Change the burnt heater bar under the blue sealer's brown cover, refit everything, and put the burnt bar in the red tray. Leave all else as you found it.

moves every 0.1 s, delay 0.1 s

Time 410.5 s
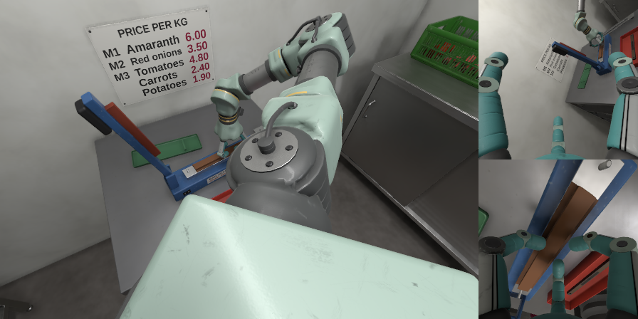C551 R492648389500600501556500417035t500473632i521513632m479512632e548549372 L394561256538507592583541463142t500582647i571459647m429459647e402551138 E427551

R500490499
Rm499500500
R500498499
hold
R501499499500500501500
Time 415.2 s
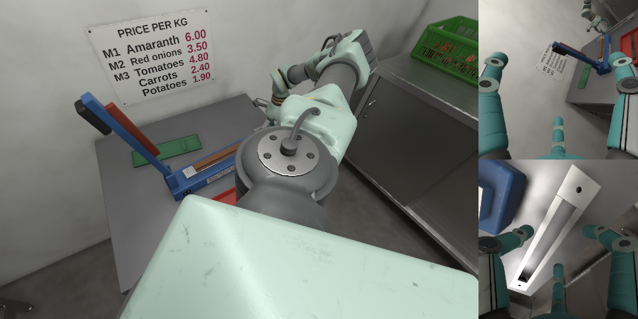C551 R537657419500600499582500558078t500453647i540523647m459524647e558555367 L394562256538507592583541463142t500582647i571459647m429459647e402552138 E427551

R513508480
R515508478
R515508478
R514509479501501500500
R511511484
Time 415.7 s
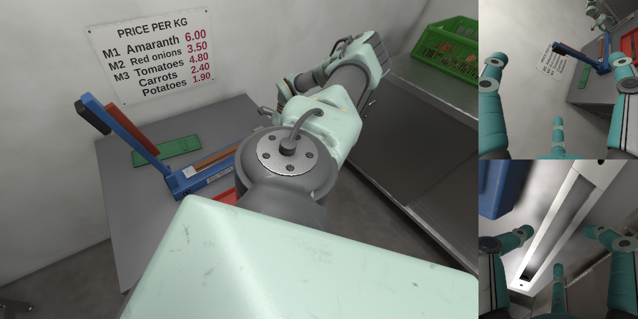C551 R542661411500600500582500558078t500453647i540523647m459524647e563555364 L394561256538507592583541463142t500582647i571459647m429459647e402552138 E427551

R507513490
R503512496
R501509498e498510501
Re500508500
hold
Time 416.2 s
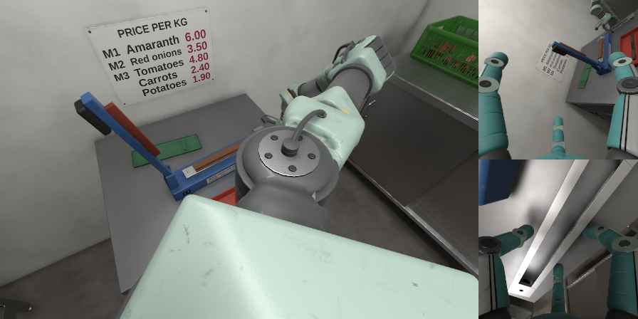C551 R545667407500600500582500557078t500453647i540523647m459524647e565557363 L393561256538507592583541463142t500582647i571459647m429459647e402552138 E427551

R501498499
Rt500504500i496498500m504498500
Rt500505500m504497500
Rt500505500i496498500m504497500
Rt500505500i496497500m504497500
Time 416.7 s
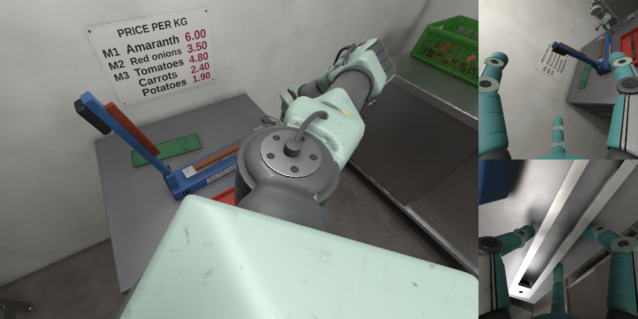C551 R545667407500600500582500557072t500456647i538522647m462522647e565558362 L393561256538507592583541463142t500582647i571459647m429459647e402551138 E427551

Rt500503499i496498499
Rt500504499i494496499m505497499
Rm505497499
Rt500506499i495496499m506496499
Ri495496499
Ri496497499
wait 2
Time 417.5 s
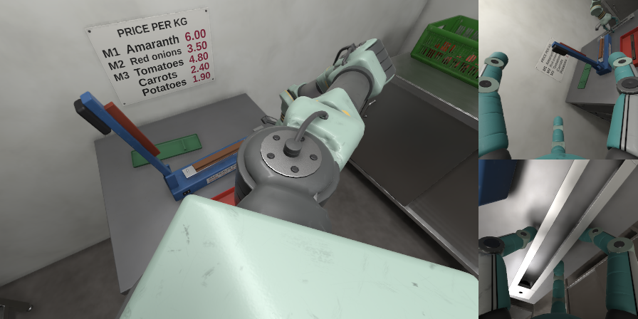C551 R545667407500600500582500557063t500458646i532520646m467520646e565558362 L393561256538507592583541463142t500582647i571459647m429459647e402551138 E427551

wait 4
R501493498
R501488498
R501484498
R500481499
R499476498500503501500
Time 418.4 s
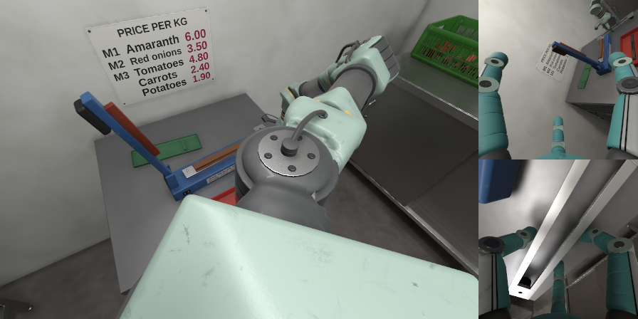C551 R545664407500600500582500557062t500458646i532520646m468520646e566556362 L393561256538507592583541463142t500582647i571459647m429459647e402551138 E427551

R496472497500508501500
R487465493500516500500
R476460489500524500500
R461460483500533500500e502482498
R450465479500541500500e499488500
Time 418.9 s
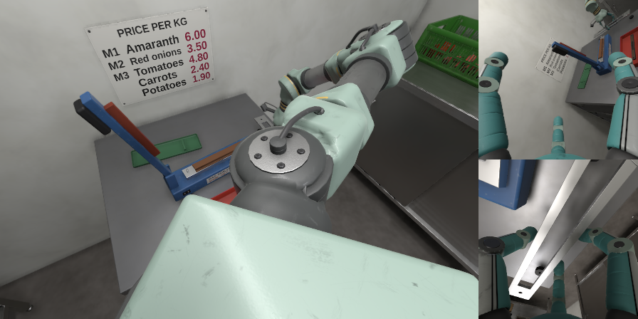C551 R540651405500600500591500542062t500458646i532520646m468520646e569547359 L393561256538507592583541463142t500582647i571459647m429459647e402551138 E427551

R443472476500546500500e492496506
R441480475500549500500e486502511
R439487475500550501500
R437493475500550501500
R438499474500547501500
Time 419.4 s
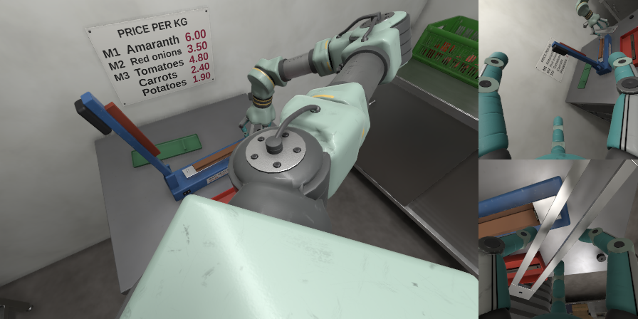C551 R515640396501600501597500474062t500458646i532520646m468520646e566546362 L393562256538507592583541463142t500582647i571459647m429459647e402552138 E427551

R440505475500543500500
R449510478500534500500
R459514482500526501500
R473514488500516501500
R486511492500510501500
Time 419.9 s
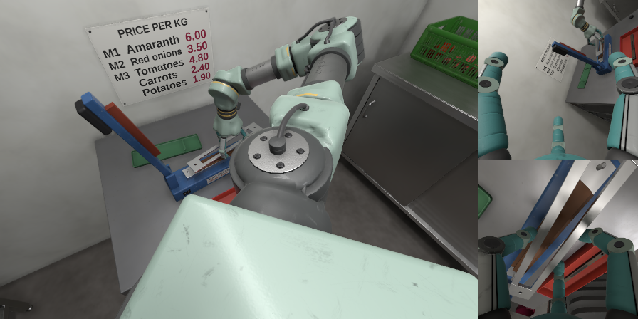C551 R490644385501600501564500423062t500458646i532520646m468520646e550551371 L394562256538507592583541463142t500582647i571459647m429459647e402552138 E427551

R495506496
hold
hold
hold
R500500499
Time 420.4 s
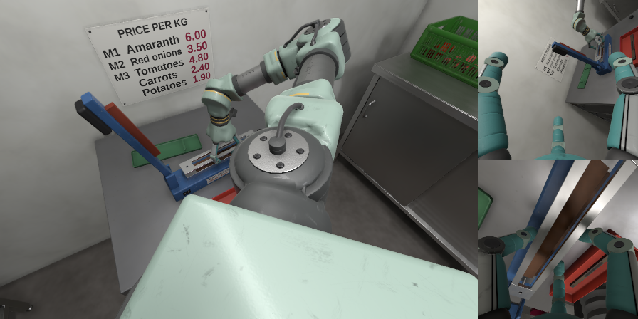C551 R486648384500600501557500418062t500458646i532520646m468520646e546552373 L394561256538507592583541463142t500582647i571459647m429459647e402552138 E427551

R500502499
R501504499
R501505499
R501507499
R501509499
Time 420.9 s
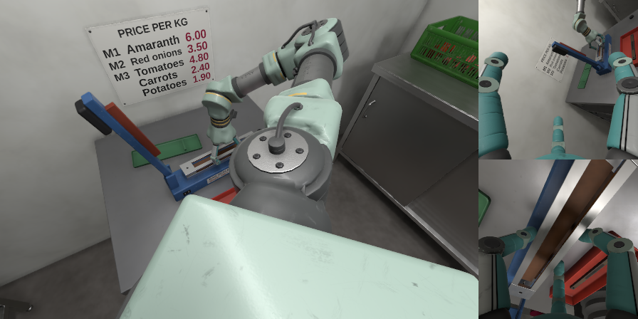C551 R486650384500600501557500418062t500458646i532520646m468520646e544552374 L394562256538507592583541463142t500582647i571459647m429459647e402552138 E427551

R500508499
R500506499
R501503499
hold
hold
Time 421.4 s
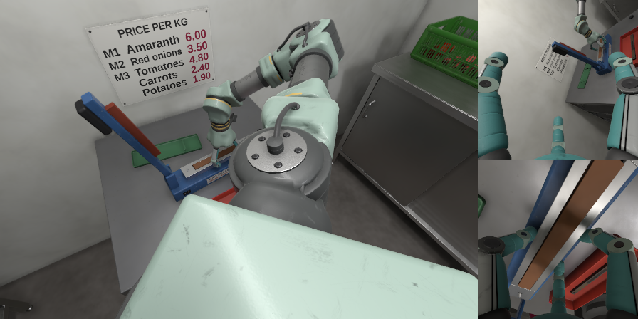C551 R486654384500600501557500418062t500458646i532520646m468520646e542553374 L394562256538507592583541463142t500582647i571459647m429459647e402552138 E427551

hold
Rt500505499i499497499m501498499
Rt500501500i502499500m497500500
Rt500497500i507502500m493502500
Rt500496500i508503501m492503501
Rt500496500i508503501m493503501
R500498498m496502500
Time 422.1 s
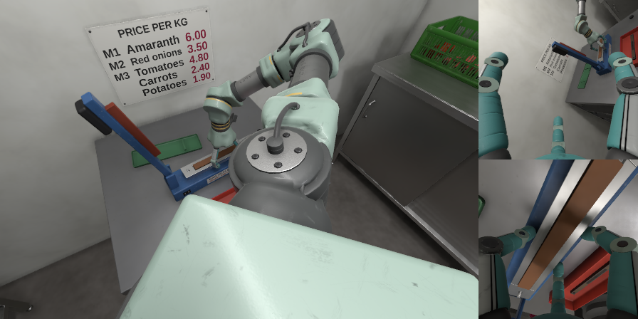C551 R486654384500600501557501418072t500455646i538522647m462522647e542553374 L394562256538507592583541463142t500582647i571459647m429459647e402552138 E427551

Rt500499500i501500500m499501500
hold
R501497499
R501496499
R501491499
R501484499
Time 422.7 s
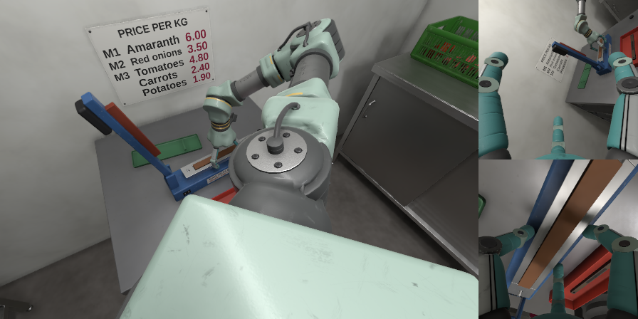C551 R486653384500600501557501418076t500454647i540523647m460523647e543552374 L394562256538507592583541463142t500582647i571459647m429459647e402552138 E427551

R503478502501498500500t500508500i493496500m507496500
R508476507502495501500t500512500i490494500m510494500e518498492
R515476516506488504500t500512500i489494500m510494500e529497487
R524476527512481508500t500512500i489494500m511494500e542495480
R532477536518473511500t500503499i496498499m504497499e548493474
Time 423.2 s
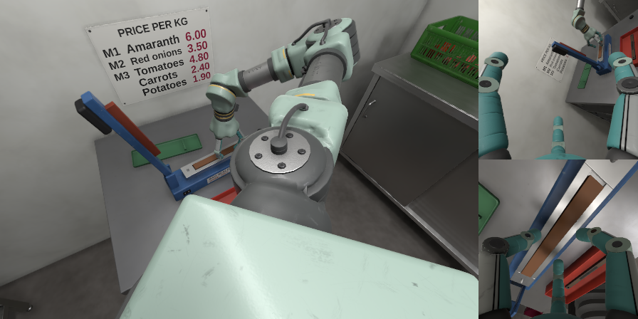C551 R489643388497600505565506424054t500466647i530518647m469518647e550551371 L394561256538507592583541463142t500582647i571459647m429459647e402551138 E427551

R537480541522468511500t500505499i494496498m507496498
R539485543521463506500t500501500i499499500m501499500e535485476
R539490546518460499500t500504500i495497499m505497499e513473489
R538495548513459493500t500501501i499500501m501499501e492469503
R534502545508463490500t500502499i497498499m503498499e481477511
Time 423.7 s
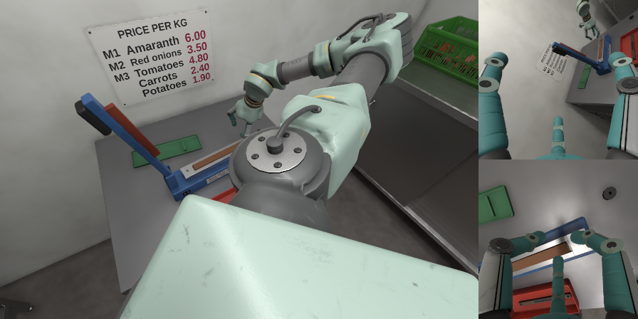C551 R506637411478594526594527480039t500472646i523514646m476514646e566542362 L393561256538507592583541463142t500582647i571459647m429459647e401552138 E427551

R529505541504466488500t500500501i501500501m499500501e477489514
R527510536500469487500
R525517533494471485500t500499501i501501501
R523523529490472484500
R518530524488474485500
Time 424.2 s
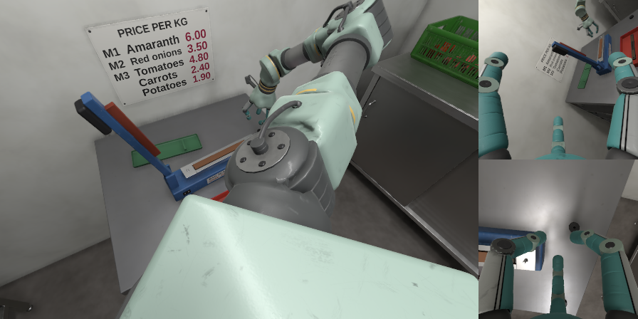C551 R518642426486598516597510523040t500472647i524514647m476514647e558541367 L394561256538507592583541463142t500582647i571459647m429459647e402551138 E427551

R514535520489477487500
R508531513492483490500
R505522508496488494500
R504511503
R503504500
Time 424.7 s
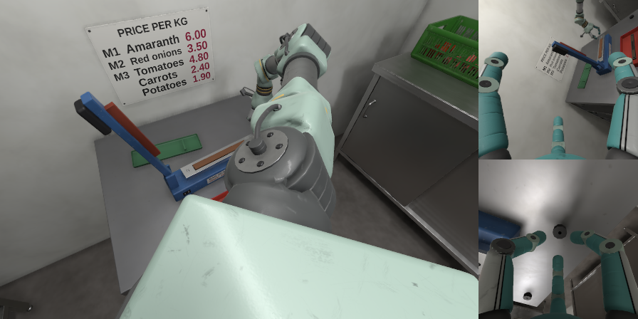C551 R523656433500600500587500549040t500472647i524514647m476514647e536556375 L394561256538507592583541463142t500582647i571459647m429459647e402551137 E427551

hold
hold
hold
hold
hold
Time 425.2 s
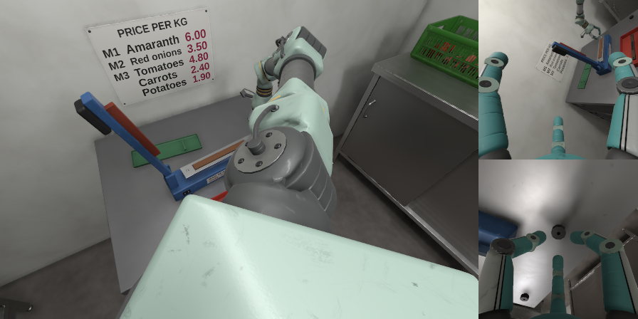C551 R523657433500600500587500550040t500472647i524514647m476514647e534557376 L394561256538507592583541463142t500582647i571459647m429459647e402551138 E427551

R501501499
R501504499
R502511499
R501516499
R501521499
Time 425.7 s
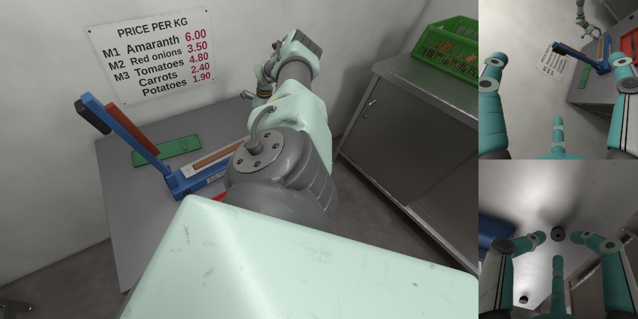C551 R524661434500600500587500550040t500472647i524514647m476514647e531560377 L394561256538507592583541463142t500582647i571459647m429459647e402551138 E427551

R500520499
R501516499
R501510499
hold
hold
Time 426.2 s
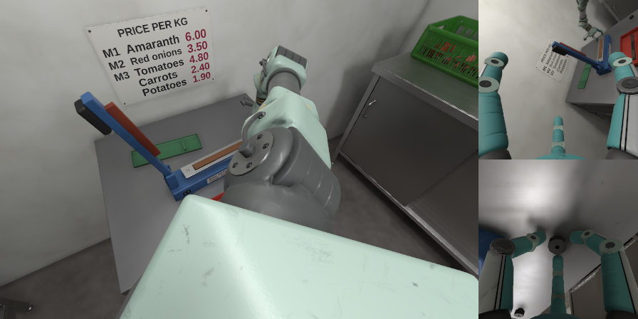C551 R524668434500600500587500550040t500472647i524514647m476514647e527567376 L394561256538507592583541463142t500582647i571459647m429459647e402551138 E427551

hold
Rt500505500i496498500m504498500
Rt500506500i495497500m505498500
Rt500506500m505498500
Rt500506500i495497500m505497500
Rt500505500i495497500m505497500
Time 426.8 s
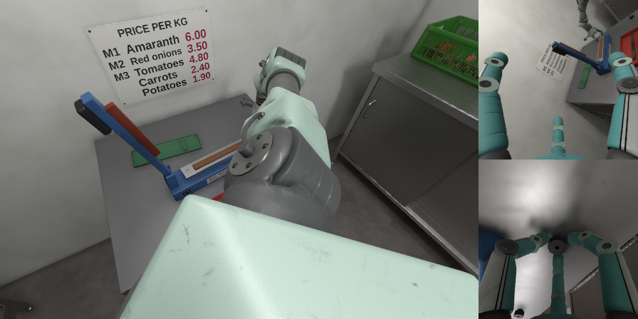C551 R524668434500600500587500550030t500478647i520512647m480512647e527567376 L394561256538507592583541463142t500582647i571459647m429459647e402551138 E427551

Rt500505498i495497498m505497498
Rt500509495i489493494m511493494
Rm511493494
Rt500508497i492495496m509494495
Rt500509496i490494495m511493494
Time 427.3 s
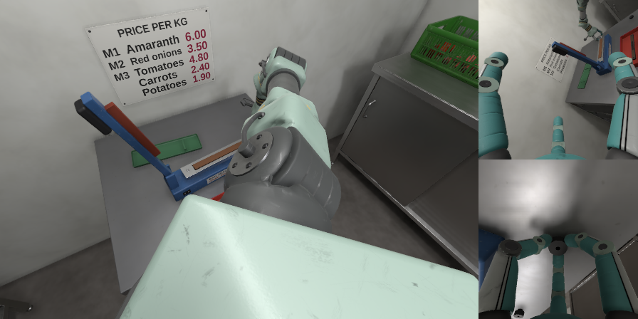C551 R524668434500600500587500550022t500481646i516509646m483510646e527567376 L394561256538507592583541463142t500582647i571459647m429459647e402551138 E427551

Rt500510496i489493495m512493494
hold
hold
R500493498
R500486498500498500500
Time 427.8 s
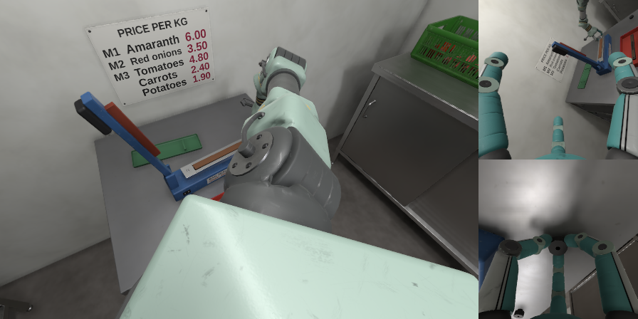C551 R524668434500600500587500550022t500481646i516509646m484510646e527567376 L394561256538507592583541463142t500582647i571459647m429459647e402551138 E427551

R500477494502492500500
R499472489504485499500
R496470483508476499500
R493469479510469498500i489493494m512491494
R491468477511463497500t500512494i486491492m514490492
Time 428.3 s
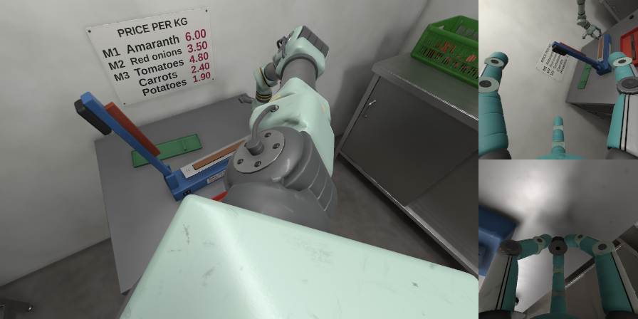C551 R523659431501600504578496563022t500481646i516509646m484510646e538555375 L394561256538507592583541463142t500582647i571459647m429459647e402551137 E427551

R488466473508454495500t500514494i485490491m516489491
R487465468504447493500i484490491
R486465465498443493500t500514493m517489490
R486468463493445493500i485490491
R486477462489451495500m516490491
